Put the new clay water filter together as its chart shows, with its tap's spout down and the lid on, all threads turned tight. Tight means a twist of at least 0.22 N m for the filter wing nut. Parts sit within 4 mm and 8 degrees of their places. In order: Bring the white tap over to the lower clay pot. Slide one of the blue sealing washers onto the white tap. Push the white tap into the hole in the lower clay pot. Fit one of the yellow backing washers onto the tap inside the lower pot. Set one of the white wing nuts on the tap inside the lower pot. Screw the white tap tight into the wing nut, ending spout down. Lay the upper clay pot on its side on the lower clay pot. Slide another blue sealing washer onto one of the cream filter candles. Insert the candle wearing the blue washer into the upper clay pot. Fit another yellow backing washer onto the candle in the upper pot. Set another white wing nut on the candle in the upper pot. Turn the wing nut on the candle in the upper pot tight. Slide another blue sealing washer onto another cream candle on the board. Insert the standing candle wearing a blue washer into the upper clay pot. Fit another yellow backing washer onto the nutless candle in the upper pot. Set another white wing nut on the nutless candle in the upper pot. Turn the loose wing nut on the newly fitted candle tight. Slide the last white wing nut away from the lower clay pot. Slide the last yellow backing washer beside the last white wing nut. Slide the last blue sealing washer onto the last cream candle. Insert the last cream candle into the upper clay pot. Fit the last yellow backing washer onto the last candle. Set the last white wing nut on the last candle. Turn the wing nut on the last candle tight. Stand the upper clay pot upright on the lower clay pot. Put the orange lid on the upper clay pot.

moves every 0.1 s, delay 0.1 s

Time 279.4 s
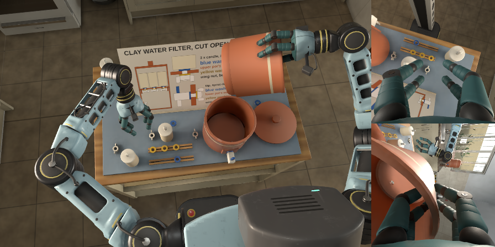C571 R555669360404529506471404497000t518492630i519508629m481508629r481492630e636695298 L461730325518589459408500460036t518526631i519473631m481474631r481526631e425669276

R486522447501498538500
R487527448502498537500
R487530451502499535500t501518491i499471480m499473482r499530479
R489534460502499529500i499470479m499472481r499530480
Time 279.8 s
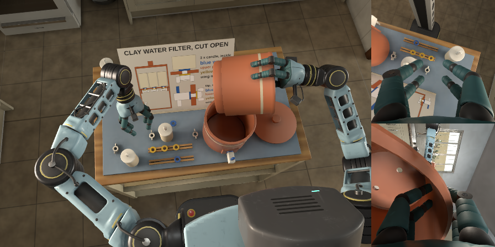C571 R549675344401489504511401495000t518493628i519509630m481509630r481493629e634716280 L461730325518589459408500460036t518526631i519473631m481474631r481526631e425669276

R491537470501499521500t501517492i499469478r499529481
R494534482501499513500
R497527490
R499515495t500518490i500470479m500471479r500530480
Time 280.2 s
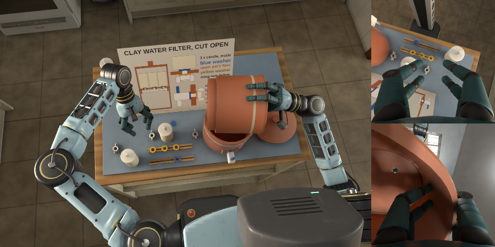C571 R547687334407465504535407494000t519493628i519510630m481509630r481493629e624729263 L461730325518589459408500460036t518526631i519473631m481474631r481526631e426670276

hold
hold
hold
hold
